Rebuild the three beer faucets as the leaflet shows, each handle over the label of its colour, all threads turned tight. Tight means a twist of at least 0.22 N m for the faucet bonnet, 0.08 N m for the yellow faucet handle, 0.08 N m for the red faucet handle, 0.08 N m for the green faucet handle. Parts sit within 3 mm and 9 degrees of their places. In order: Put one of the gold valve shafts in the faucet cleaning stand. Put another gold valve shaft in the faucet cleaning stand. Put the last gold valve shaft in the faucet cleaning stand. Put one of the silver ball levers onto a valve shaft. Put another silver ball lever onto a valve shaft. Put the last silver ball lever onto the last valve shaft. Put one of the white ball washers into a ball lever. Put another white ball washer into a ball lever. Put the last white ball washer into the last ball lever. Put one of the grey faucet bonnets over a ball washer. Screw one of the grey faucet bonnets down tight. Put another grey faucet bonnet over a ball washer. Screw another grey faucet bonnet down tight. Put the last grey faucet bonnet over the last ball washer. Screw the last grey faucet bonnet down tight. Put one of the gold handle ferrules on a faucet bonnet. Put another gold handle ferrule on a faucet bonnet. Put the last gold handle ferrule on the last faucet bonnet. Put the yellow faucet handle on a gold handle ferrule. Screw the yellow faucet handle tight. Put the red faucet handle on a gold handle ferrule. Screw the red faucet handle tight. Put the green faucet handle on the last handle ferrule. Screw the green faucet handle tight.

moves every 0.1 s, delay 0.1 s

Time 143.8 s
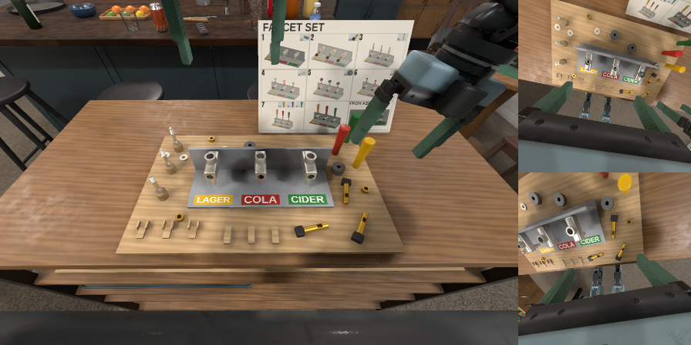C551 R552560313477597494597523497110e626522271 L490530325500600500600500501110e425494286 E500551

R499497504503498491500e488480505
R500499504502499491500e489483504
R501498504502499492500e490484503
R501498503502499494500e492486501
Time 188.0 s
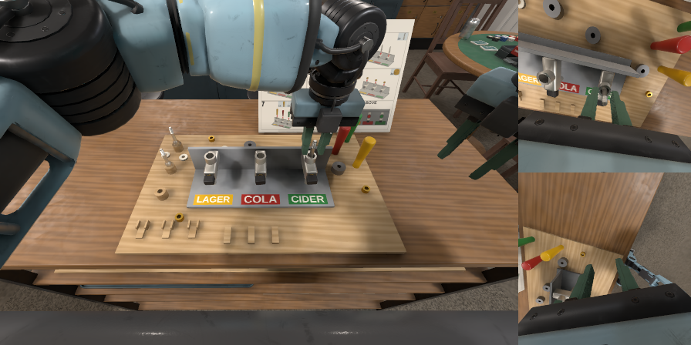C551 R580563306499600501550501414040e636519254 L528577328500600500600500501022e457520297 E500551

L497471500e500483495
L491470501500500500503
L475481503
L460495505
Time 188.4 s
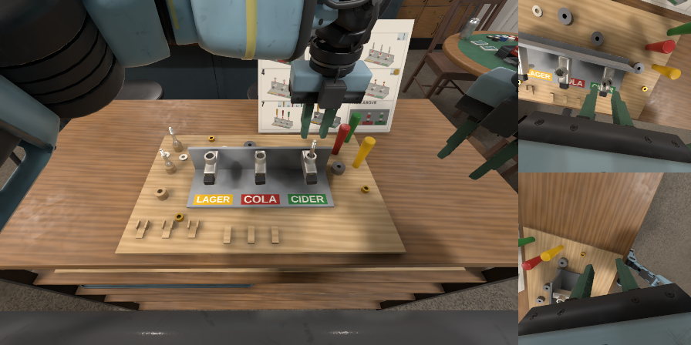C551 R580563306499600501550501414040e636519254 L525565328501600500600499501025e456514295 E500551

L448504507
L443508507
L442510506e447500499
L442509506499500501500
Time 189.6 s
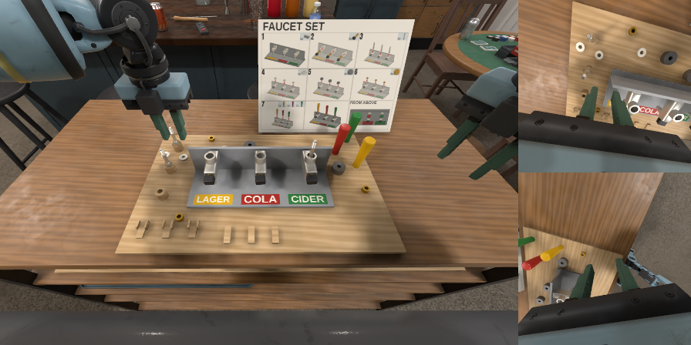C551 R580563306499600501550501414040e636519254 L451575336500600500600500501025e394518286 E500551

L475512503
L490512501
hold
L500502500
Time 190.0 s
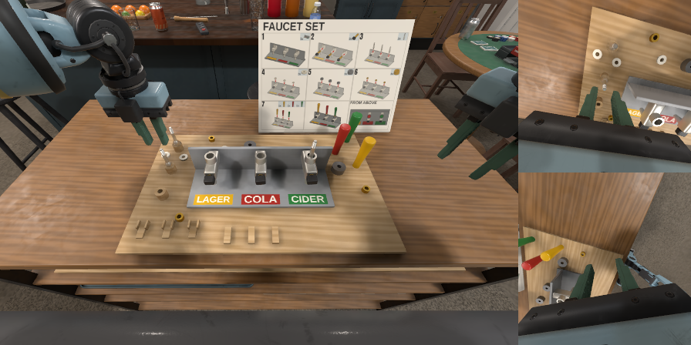C551 R580563306499600501550501414040e636519254 L441580337500600500600500501025e387522282 E500551

hold
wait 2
L500507500e500500500
L500515499e499503500
L500521499e500507502
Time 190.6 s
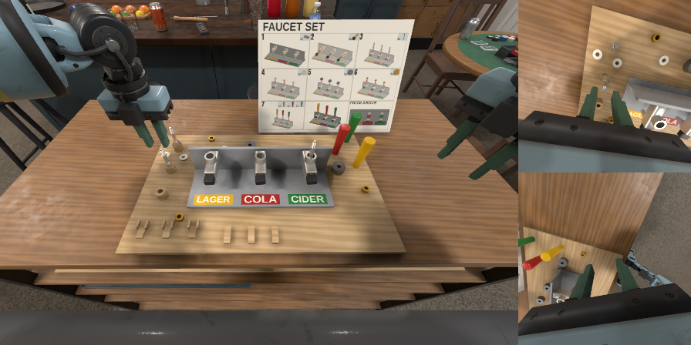C551 R580563306499600501550501414040e636519254 L441581338500600500600500501025e387523283 E500551

L500524499
L501519500
L500514499
L500507499
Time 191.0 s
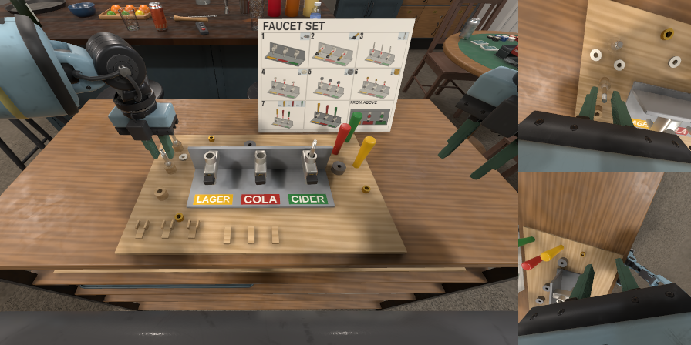C551 R580563306499600501550501414040e636519254 L441590337500600500600500501025e387526283 E500551

hold
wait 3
L500500500500500500475
hold
hold
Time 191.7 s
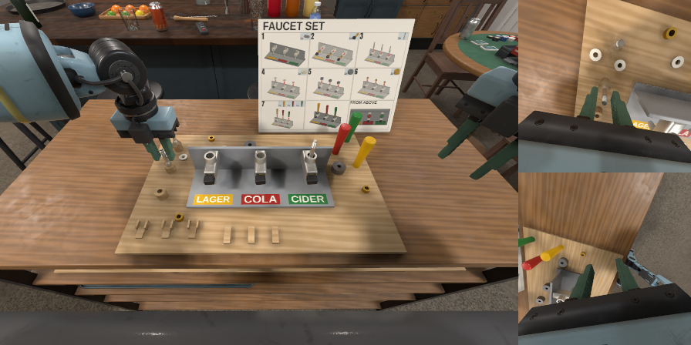C551 R580563306499600501550501414040e636519254 L441592337500600500600500501017e387527283 E500551

hold
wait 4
L500495501
L500486501
L505474499
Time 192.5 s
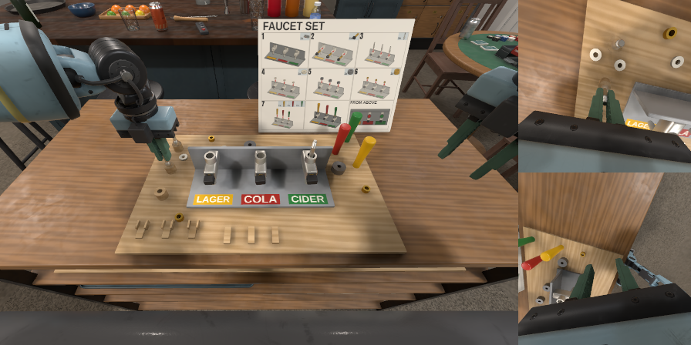C551 R580563306499600501550501414040e636519254 L441591337500600500600500501007e387526283 E500551

L515463497
L526458496e516478505
L534460495500500500500e521477507
L534469494e522482508
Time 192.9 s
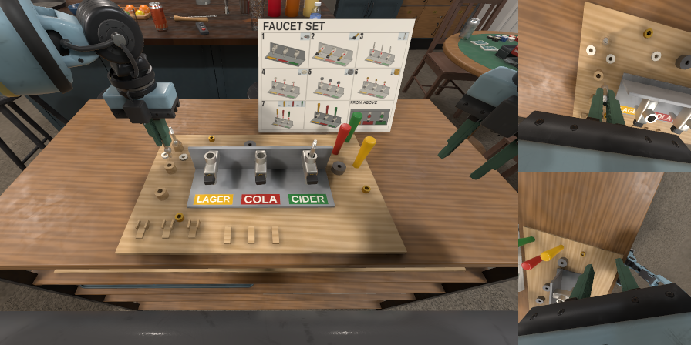C551 R580563306499600501550501414040e636519254 L446579336500600500600500501007e390520284 E500551

L528482494e519488507
L525489496
L525492496
L533494495
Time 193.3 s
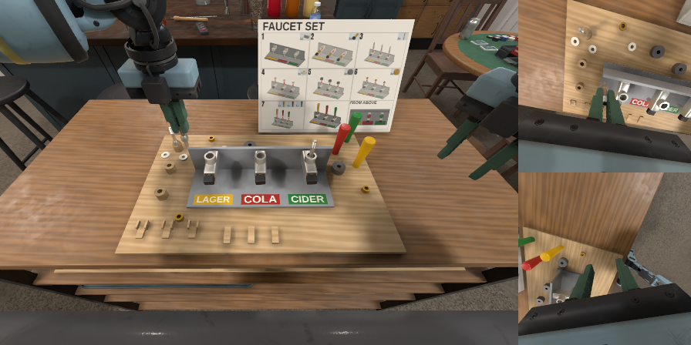C551 R580563306499600501550501414040e636519254 L461567334500600500600500501007e399514287 E500551

L545494492
L555495491
L558496490e546492511
L553498491e543494508
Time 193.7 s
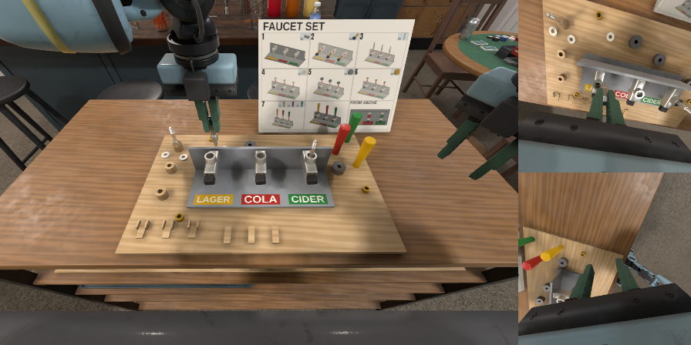C551 R580563306500600501550501414040e636519254 L480564331500600500600500501007e413512292 E500551

L544500492e536498506
L530505494e525501504
L515510497
L505510500
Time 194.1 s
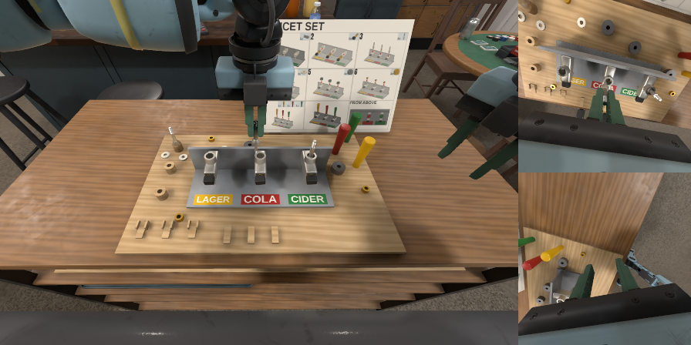C551 R580563306499600501550501414040e636519254 L499564327500600500600500501007e428510295 E500551

L501505500
L500501500
hold
hold
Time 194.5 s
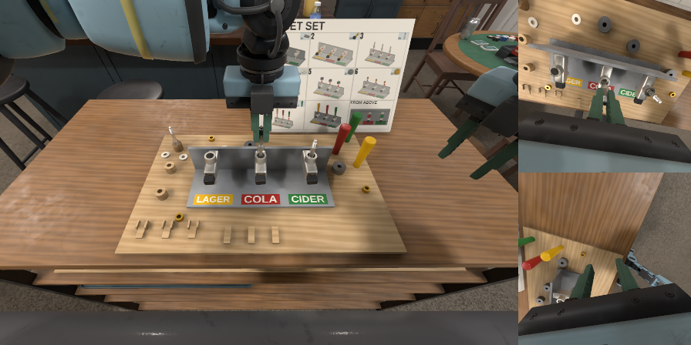C551 R580563306499600501550501414040e636519254 L500567327500600500600500501007e430511296 E500551

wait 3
L500501500
L500504501
L500505501
L500505500
L500506500
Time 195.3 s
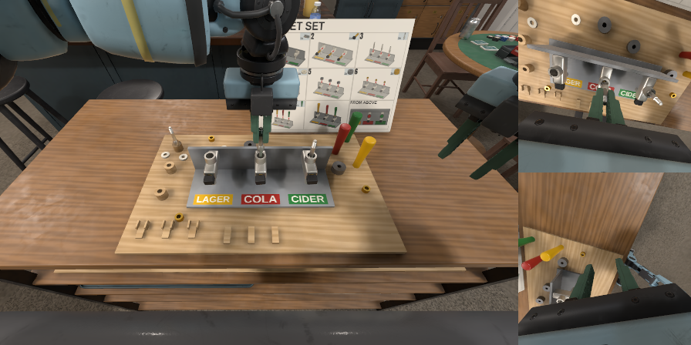C551 R580563306499600501550501414040e636519254 L500568327500600500600500501007e430512296 E500551

L500506500
L500506500
L500506500
L500505500
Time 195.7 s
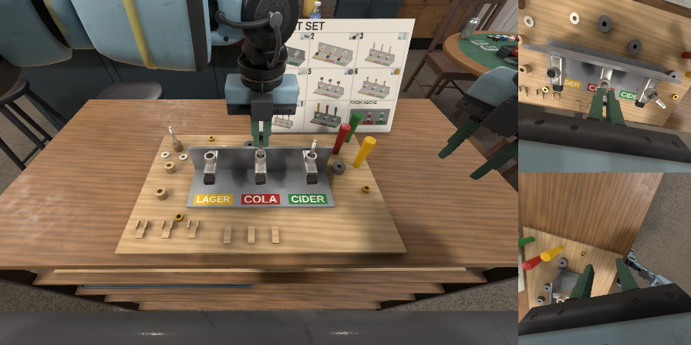C551 R580563306499600501550501414040e636519254 L500571327500600500600500501007e430513297 E500551

L500505500
L500505500
L500506500
L500506500
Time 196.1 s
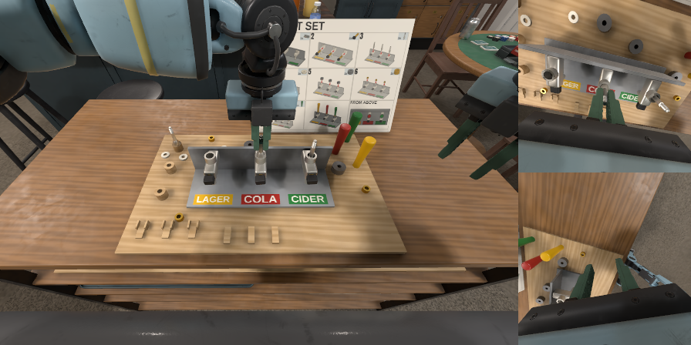C551 R580563306499600501550501414040e636519254 L500573327500600500600500501007e429514297 E500551

L500506500
L500505500
L500505500
L500503500
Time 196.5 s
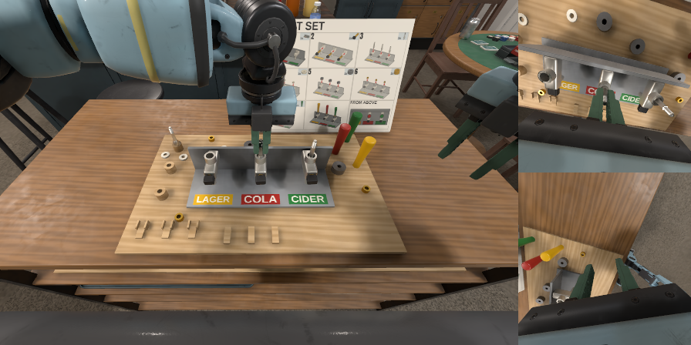C551 R580563306499600501550501414040e636519254 L500576327500600500600500501007e429516297 E500551

hold
hold
L500501500500500500515
hold
